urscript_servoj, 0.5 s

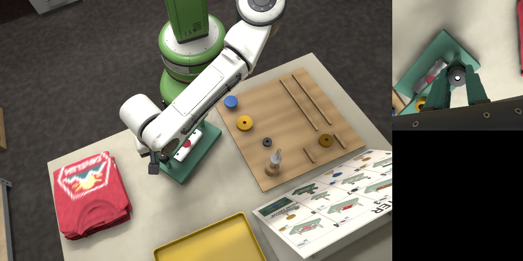R joints -10 73 99 72 -77 -76 114, 792 -278 929, 0 -1 -100, 2 -100 1, 27. Torso joints 551. Base. Camera 1125 -199 1660, -46 4 -89, 28 95 -10
servoj([-0.1706, 1.2790, 1.7328, 1.2569, -1.3423, -1.3290, 1.9854])
rq_move(182)
set_torso([0.551])
set_base([0.000, 0.000, 0.0000])

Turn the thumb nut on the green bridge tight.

servoj([-0.1700, 1.2787, 1.7331, 1.2551, -1.3427, -1.3284, 1.9952])
rq_move(132)
set_base([0.000, 0.000, -0.0001])
